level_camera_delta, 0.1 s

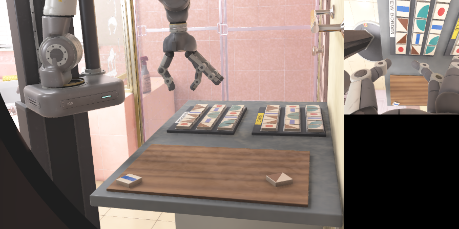R 18 307 1515, 2 100 -1, 96 -2 -28, 52, tips 0 -39 176, 30 125 157, 0 36 179, -30 125 156. Base. Camera 472, -1 26 96, 100 6 0

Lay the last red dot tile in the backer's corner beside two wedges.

done
